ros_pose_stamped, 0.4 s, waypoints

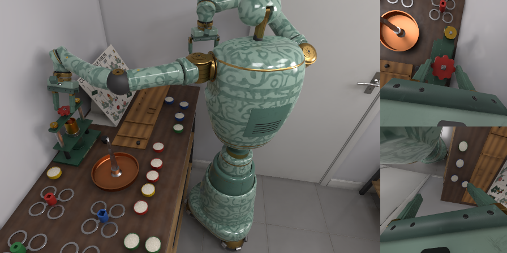R 236 158 374, 0 -1 -100, 0 100 -1, 110. L 134 794 235, -36 18 -91, 44 90 0, 58. Base. Camera -792 538 892, 71 -23 -67, -28 -96 4
right_pose: {position: {x: 0.2360, y: 0.1581, z: 0.3741}, orientation: {x: 0.000, y: -1.000, z: 0.007, w: 0.001}}
right_gripper: {position: 0.1100}
left_pose: {position: {x: 0.1343, y: 0.7945, z: 0.2351}, orientation: {x: -0.223, y: -0.953, z: -0.045, w: 0.202}}
left_gripper: {position: 0.0583}
base: {forward: 0.0000, left: 0.0000, turn_left: 0.000}

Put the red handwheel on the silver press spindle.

right_pose: {position: {x: 0.2362, y: 0.1584, z: 0.3740}, orientation: {x: 0.000, y: -1.000, z: 0.007, w: 0.001}}
left_pose: {position: {x: 0.1336, y: 0.7945, z: 0.2335}, orientation: {x: -0.224, y: -0.953, z: -0.044, w: 0.201}}
left_gripper: {position: 0.0714}
